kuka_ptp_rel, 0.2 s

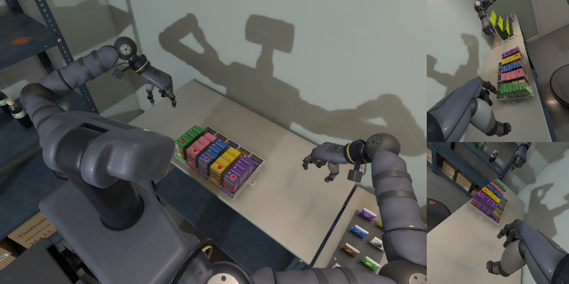R joints 93 52 -87 83 123 -76 -61, 550 -226 182, 0 0 -100, 0 100 0, 38, tips 15 11 124, 15 83 126, 6 44 74, -10 40 66, -21 39 59. L joints 100 84 -85 106 120 -76 -42, 439 349 231, 0 0 -100, -41 91 0, 49, tips 15 -3 124, 15 -90 125, 7 -43 74, -10 -40 66, -22 -39 59. Torso joints 717. Camera -4 -269 877, 49 42 -77, 64 -77 -1

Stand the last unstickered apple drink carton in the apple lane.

END
